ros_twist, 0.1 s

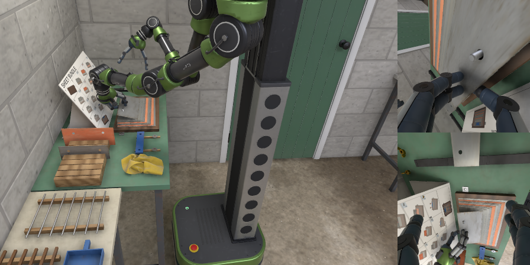R 411 -544 990, 25 22 -94, -97 2 -25, 126, tips 0 -75 146, 12 74 147, -12 73 147. L 472 -322 864, -52 -49 -69, 71 19 -67, 3, tips 0 13 146, 12 -9 147, -12 -6 145. Base. Camera 336 1022 1583, -16 -81 -56, -99 16 5

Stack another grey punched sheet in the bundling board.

right_twist: {linear: {x: 0.000, y: 0.000, z: 0.000}, angular: {x: 0.00, y: 0.00, z: 0.00}}
right_gripper: {position: 0.126}
right_thumb: {thumb_x: 0.000, thumb_y: 0.000, thumb_z: 0.000}
right_index: {index_x: 0.000, index_y: 0.000, index_z: 0.000}
right_middle: {middle_x: 0.000, middle_y: 0.000, middle_z: 0.000}
left_twist: {linear: {x: 0.038, y: 0.000, z: 0.051}, angular: {x: -0.02, y: -0.40, z: 0.00}}
left_gripper: {position: 0.013}
left_thumb: {thumb_x: 0.000, thumb_y: 0.054, thumb_z: 0.002}
left_index: {index_x: 0.000, index_y: -0.060, index_z: 0.004}
left_middle: {middle_x: 0.000, middle_y: -0.055, middle_z: 0.010}
cmd_vel: {linear: {x: 0.000, y: 0.000}, angular: {z: 0.00}}
